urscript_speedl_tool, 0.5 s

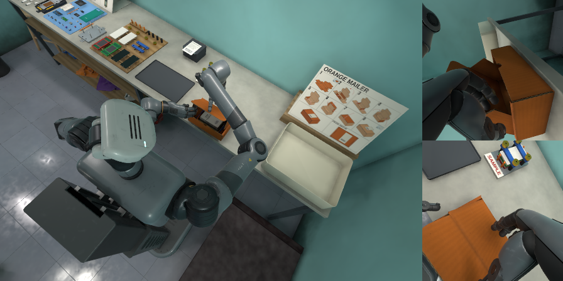R 83 801 592, -9 85 -52, 24 53 82, 96, tips 17 -14 122, 29 105 124, 6 107 125, -18 107 121. L -27 871 616, 60 42 68, -79 13 60, 33, tips 17 -22 124, 26 -71 125, 6 -72 124, -15 -72 121. Base. Camera 1775, 9 89 44, 100 -10 0

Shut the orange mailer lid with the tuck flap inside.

speedl(in_tool([0.000, 0.000, 0.000, 0.00, 0.00, 0.00]), a=5) # right
rq_move(0) # right
set_thumb([0.000, 0.000, 0.000]) # right
set_index([0.000, 0.000, 0.000]) # right
set_middle([0.000, 0.000, 0.000]) # right
set_ring([0.000, 0.000, 0.000]) # right
speedl(in_tool([-0.022, 0.110, -0.069, -0.07, 0.67, -0.11]), a=5) # left
rq_move(160) # left
set_thumb([0.000, 0.004, 0.000]) # left
set_index([0.000, -0.006, 0.000]) # left
set_middle([0.000, -0.002, 0.000]) # left
set_ring([0.000, -0.004, 0.000]) # left
set_base([0.000, 0.000, 0.000])
